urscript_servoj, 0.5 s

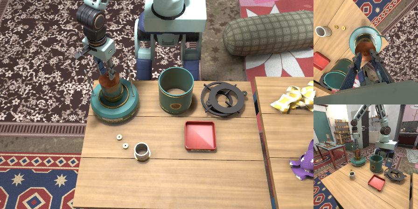R joints 42 18 8 118 -4 44 -2, 364 -235 242, -1 0 -100, -49 -87 1, 33. Torso joints 388. Base. Camera 1042 11 1134, -51 -4 -86, -4 100 -3
servoj([0.7266, 0.3216, 0.1380, 2.0678, -0.0747, 0.7642, -0.0306])
rq_move(194)
set_torso([0.388])
set_base([0.000, 0.000, 0.0000])

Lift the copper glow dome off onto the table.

servoj([0.7327, 0.3376, 0.1396, 2.0803, -0.0719, 0.7291, -0.0457])
rq_move(255)
set_base([0.000, 0.000, 0.0001])
